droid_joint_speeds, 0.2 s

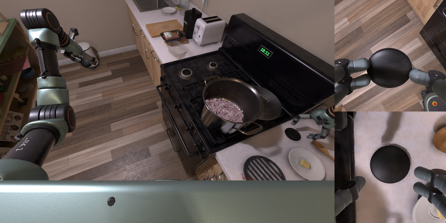R joints 14 62 57 59 -87 120, 400 -697 980, -1 -1 -100, -86 -51 1, 65, tips 0 -43 145, 12 39 143, -12 39 142. L joints 51 23 76 20 -104 68, 681 406 1178, 40 2 -91, -24 -96 -12, 48, tips 0 32 132, 12 -33 134, -12 -33 134. Torso joints 834. Base. Head 0 57. Camera 124 -1 1582, 54 0 -84, 0 -100 0

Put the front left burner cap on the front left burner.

[0.03, -0.09, -0.11, -0.08, 0.08, -0.06, 0.56, 0.000, 0.030, 0.006, 0.000, -0.027, -0.003, 0.000, -0.027, -0.002, 0.00, 0.00, 0.00, 0.00, 0.00, 0.00, 0.73, 0.000, 0.000, 0.000, 0.000, 0.000, 0.000, 0.000, 0.000, 0.000, 0.000, 0.000, 0.000, 0.00, 0.00, 0.00]
